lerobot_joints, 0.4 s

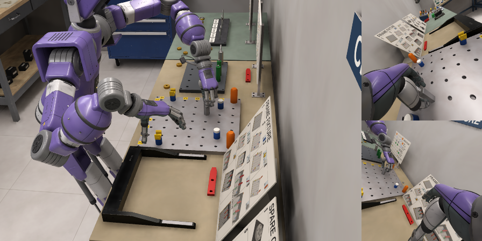R joints 20 59 36 114 90 -91 -20, 388 -383 243, 14 10 -98, 81 56 17, 96, tips 15 -12 123, 21 106 124, 4 106 125, -13 107 122. L joints 117 44 -124 103 100 -26 -14, 474 92 62, 0 1 -100, -43 90 1, 31, tips 15 -24 125, 23 -70 126, 6 -70 125, -10 -40 66. Torso joints 495. Base. Camera 626 -1335 924, -15 82 -55, 99 15 -6
{"right_j1.pos": 19.7, "right_j2.pos": 59.1, "right_j3.pos": 35.6, "right_j4.pos": 114.0, "right_j5.pos": 90.0, "right_j6.pos": -90.9, "right_j7.pos": -20.1, "right_grip.pos": 100, "right_thumb_x.pos": 15.0, "right_thumb_y.pos": -12.1, "right_thumb_z.pos": 123.0, "right_index_x.pos": 21.1, "right_index_y.pos": 105.8, "right_index_z.pos": 124.2, "right_middle_x.pos": 4.0, "right_middle_y.pos": 106.4, "right_middle_z.pos": 125.3, "right_ring_x.pos": -12.5, "right_ring_y.pos": 106.8, "right_ring_z.pos": 121.6, "left_j1.pos": 116.9, "left_j2.pos": 43.6, "left_j3.pos": -124.0, "left_j4.pos": 103.4, "left_j5.pos": 99.8, "left_j6.pos": -25.9, "left_j7.pos": -13.7, "left_grip.pos": 33, "left_thumb_x.pos": 14.9, "left_thumb_y.pos": -23.6, "left_thumb_z.pos": 124.7, "left_index_x.pos": 23.5, "left_index_y.pos": -69.6, "left_index_z.pos": 125.7, "left_middle_x.pos": 6.1, "left_middle_y.pos": -70.3, "left_middle_z.pos": 124.8, "left_ring_x.pos": -9.8, "left_ring_y.pos": -40.5, "left_ring_z.pos": 65.9, "t1.pos": 494.8, "forward.pos": 0.0, "left.pos": 0.0, "turn_left.pos": 0.0}

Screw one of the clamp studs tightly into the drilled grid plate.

{"right_j1.pos": 19.7, "right_j2.pos": 59.1, "right_j3.pos": 35.6, "right_j4.pos": 113.9, "right_j5.pos": 90.0, "right_j6.pos": -90.9, "right_j7.pos": -20.2, "right_grip.pos": 100, "right_thumb_x.pos": 14.9, "right_thumb_y.pos": -12.0, "right_thumb_z.pos": 123.1, "right_index_x.pos": 21.1, "right_index_y.pos": 105.6, "right_index_z.pos": 124.3, "right_middle_x.pos": 3.9, "right_middle_y.pos": 106.3, "right_middle_z.pos": 125.3, "right_ring_x.pos": -12.6, "right_ring_y.pos": 106.7, "right_ring_z.pos": 121.6, "left_j1.pos": 110.5, "left_j2.pos": 46.7, "left_j3.pos": -115.4, "left_j4.pos": 112.9, "left_j5.pos": 56.1, "left_j6.pos": -37.7, "left_j7.pos": 44.6, "left_grip.pos": 33, "left_thumb_x.pos": 15.0, "left_thumb_y.pos": -23.6, "left_thumb_z.pos": 124.7, "left_index_x.pos": 23.5, "left_index_y.pos": -69.5, "left_index_z.pos": 125.7, "left_middle_x.pos": 6.1, "left_middle_y.pos": -70.2, "left_middle_z.pos": 124.8, "left_ring_x.pos": -9.8, "left_ring_y.pos": -40.5, "left_ring_z.pos": 66.1, "t1.pos": 494.7, "forward.pos": -0.2, "left.pos": 0.2, "turn_left.pos": 0.0}
